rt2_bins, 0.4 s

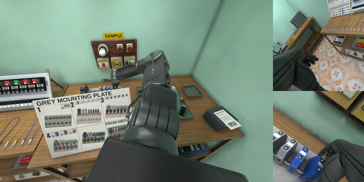R 413 -652 847, 15 8 -99, 37 -93 -3, 44, tips 13 0 104, 13 78 106, 5 37 62, -8 34 56, -18 33 50. L 507 257 1162, 0 0 -100, -100 0 0, 81, tips 13 10 103, 18 -89 104, 3 -90 105, -11 -90 102, -24 -88 86. Base. Head -75 43. Camera 74 -81 1406, 19 -71 -68, -97 -26 0

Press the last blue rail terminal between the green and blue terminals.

0 129 129 128 128 128 128 137 128 132 128 128 125 129 128 128 128 128 128 128 128 128 128 128 128 128 128 128 128 0 128 128 128 128 128 128 128 128 128 128 128 128 128 128 128 128 128 128 128 128
